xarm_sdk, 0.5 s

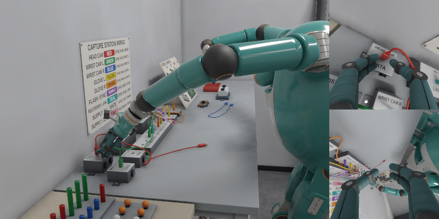R 415 -308 1005, -12 74 -67, -97 7 25, 23, tips 0 -21 145, 12 19 147, -12 19 147. L 695 332 874, 70 3 -71, 30 -91 27, 26, tips 0 21 145, 12 -20 146, -12 -23 147. Base. Camera 201 1360 1275, 25 -94 -24, -97 -25 -3
right.set_servo_cartesian([414.5, -308.3, 1005.0, 159.8, 44.7, -108.5])
right.set_gripper_position(153)
right.move_thumb(0.0, -20.6, 145.5)
right.move_index(11.5, 19.3, 146.8)
right.move_middle(-11.5, 19.2, 146.7)
left.set_servo_cartesian([695.0, 332.0, 873.7, 159.4, -40.6, 32.1])
left.set_gripper_position(174)
left.move_thumb(0.0, 21.3, 145.1)
left.move_index(11.5, -19.7, 146.2)
left.move_middle(-11.5, -23.5, 146.7)
base.move(0.0, 0.0, 0.0)

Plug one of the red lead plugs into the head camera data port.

right.set_servo_cartesian([414.7, -308.3, 1004.6, 159.8, 44.7, -108.5])
right.set_gripper_position(152)
right.move_thumb(0.0, -19.9, 144.8)
right.move_index(11.5, 19.1, 146.8)
right.move_middle(-11.5, 19.5, 146.8)
left.set_servo_cartesian([694.2, 332.4, 883.5, 162.3, -34.3, 31.4])
left.set_gripper_position(173)
left.move_thumb(0.0, 21.4, 145.1)
left.move_index(11.5, -20.3, 146.3)
left.move_middle(-11.5, -22.5, 147.8)
